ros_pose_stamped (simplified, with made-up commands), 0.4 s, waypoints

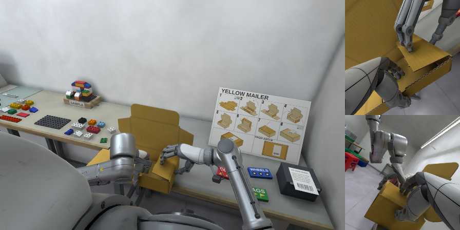R 552 -117 878, 1 58 -82, 6 81 58, 50, tips 13 17 134, 25 83 135, 7 84 135, -11 85 131. L 519 -8 823, -10 1 -100, -100 1 10, 62, tips 12 -13 134, 25 -92 136, 6 -90 136, -11 -89 131. Base. Camera 4 -243 1437, 84 20 -50, 26 -96 6
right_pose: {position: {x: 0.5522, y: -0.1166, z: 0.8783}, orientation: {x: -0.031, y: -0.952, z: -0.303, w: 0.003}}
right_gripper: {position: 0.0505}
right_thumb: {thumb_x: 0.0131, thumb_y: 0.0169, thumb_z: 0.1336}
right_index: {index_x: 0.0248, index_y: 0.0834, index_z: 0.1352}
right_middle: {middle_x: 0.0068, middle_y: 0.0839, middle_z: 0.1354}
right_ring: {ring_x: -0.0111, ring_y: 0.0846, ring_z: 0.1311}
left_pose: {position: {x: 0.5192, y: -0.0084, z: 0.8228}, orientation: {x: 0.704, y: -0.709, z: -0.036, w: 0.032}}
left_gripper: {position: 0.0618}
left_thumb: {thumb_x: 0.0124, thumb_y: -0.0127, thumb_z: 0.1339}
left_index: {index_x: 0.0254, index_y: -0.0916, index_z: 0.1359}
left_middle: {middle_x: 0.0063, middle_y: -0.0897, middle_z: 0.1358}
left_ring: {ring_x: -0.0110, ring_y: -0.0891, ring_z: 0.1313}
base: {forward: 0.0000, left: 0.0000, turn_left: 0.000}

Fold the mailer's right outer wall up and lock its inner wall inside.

right_pose: {position: {x: 0.5549, y: -0.1069, z: 0.8680}, orientation: {x: -0.007, y: -0.989, z: -0.150, w: 0.000}}
right_gripper: {position: 0.0364}
right_thumb: {thumb_x: 0.0149, thumb_y: 0.0250, thumb_z: 0.1331}
right_index: {index_x: 0.0248, index_y: 0.0835, index_z: 0.1352}
right_middle: {middle_x: 0.0070, middle_y: 0.0846, middle_z: 0.1363}
right_ring: {ring_x: -0.0111, ring_y: 0.0845, ring_z: 0.1311}
left_pose: {position: {x: 0.5166, y: -0.0065, z: 0.8064}, orientation: {x: 0.702, y: -0.708, z: -0.057, w: 0.047}}
left_gripper: {position: 0.0637}
left_thumb: {thumb_x: 0.0125, thumb_y: -0.0126, thumb_z: 0.1340}
left_index: {index_x: 0.0255, index_y: -0.0886, index_z: 0.1354}
left_middle: {middle_x: 0.0074, middle_y: -0.0973, middle_z: 0.1378}
base: {forward: 0.0001, left: -0.0001, turn_left: 0.000}
